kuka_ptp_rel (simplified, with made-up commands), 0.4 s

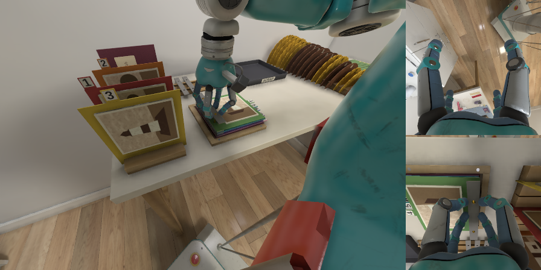R joints 30 60 -43 129 63 -96 40, 322 -283 39, 0 0 -100, 92 39 0, 29, tips 0 -21 123, 21 0 123, 0 22 123, -20 0 123. L joints 81 105 -58 110 -67 103 -62, 344 467 347, 0 1 -100, 0 -100 -1, 126, tips 0 73 123, 73 0 123, 0 -73 123, -73 0 123. Torso joints 475. Base. Head -45 46. Camera 133 -57 247, 49 -49 -72, -71 -71 0

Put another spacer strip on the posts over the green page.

R: PTP_REL {A1 -0.01, A2 -0.34, A3 -0.30, A4 -0.06, A5 -0.37, A6 0.00, A7 0.18}
R: GRIP(13.7)
